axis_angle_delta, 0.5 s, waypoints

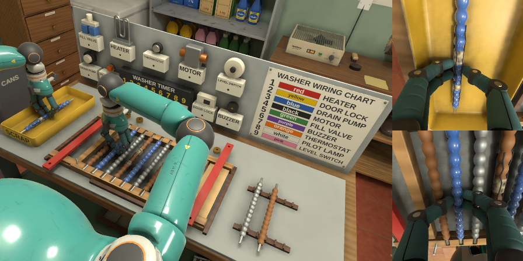R 471 97 43, 0 -1 -100, -1 -100 1, 13, tips 0 -15 145, 12 15 146, -12 15 146. L 500 427 36, 1 0 -100, 1 -100 1, 13, tips 0 15 145, 12 -14 147, -12 -15 146. Base. Camera -75 -358 710, 73 25 -64, 41 -91 11

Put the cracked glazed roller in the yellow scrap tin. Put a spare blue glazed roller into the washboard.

right position: 0.0 -0.9 3.8; rotation: 0.80 0.49 -0.35 0.2; gripper: 2.8; thumb: 0.0 -0.8 0.0; index: 0.0 0.9 0.0; middle: 0.0 0.8 0.0
left position: -0.1 -0.7 4.1; gripper: 1.4; thumb: 0.0 0.0 0.0; index: 0.0 -0.1 0.0; middle: 0.0 0.0 0.0
base: 0.0 0.0 0.0
